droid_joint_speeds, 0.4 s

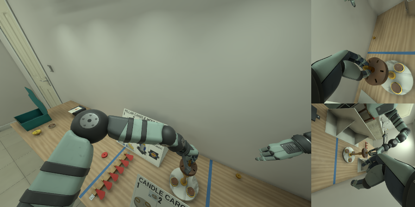R joints 159 55 2 79 40 -76 -172, 442 -437 321, 35 11 -93, -28 96 1, 33, tips 13 7 104, 13 71 105, 5 36 62, -9 34 55. L joints 118 2 67 97 36 -2 -48, 448 -136 241, -1 1 -100, -50 87 2, 10, tips 13 -28 104, 20 -51 106, 5 -50 105, -9 -36 47. Torso joints 791. Base. Camera 144 3 748, 85 7 -51, 8 -100 0

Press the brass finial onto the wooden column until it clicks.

[0.00, 0.00, 0.00, 0.00, 0.00, 0.00, 0.00, 0.58, 0.000, 0.000, 0.000, 0.000, 0.000, 0.000, 0.000, 0.000, 0.000, 0.000, 0.000, 0.000, 0.00, 0.00, 0.00, 0.00, 0.00, 0.00, 0.00, 0.84, 0.000, 0.022, 0.004, 0.004, -0.012, 0.003, 0.000, -0.014, 0.004, 0.000, 0.000, 0.000, 0.000, 0.000, 0.000, 0.000]
